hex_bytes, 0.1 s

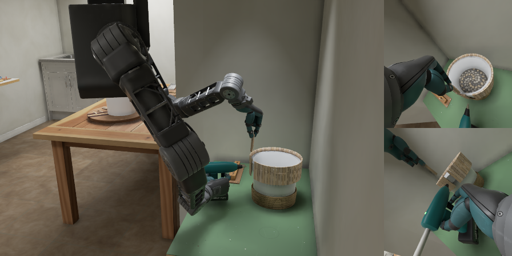R 83 609 1264, -7 7 100, 100 5 6, 34, tips 14 16 124, 14 84 125, 6 45 62, -10 43 56. L 224 456 1297, 1 100 -1, -76 0 -65, 0, tips 15 -39 124, 16 -54 125, 7 -45 63, -10 -43 56. Camera 735, 0 31 95, 100 2 0

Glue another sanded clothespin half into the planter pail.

800800800800800800CE880080080080080080080080080080080080084081E802800800800FFF800800800800800800800800800800800800
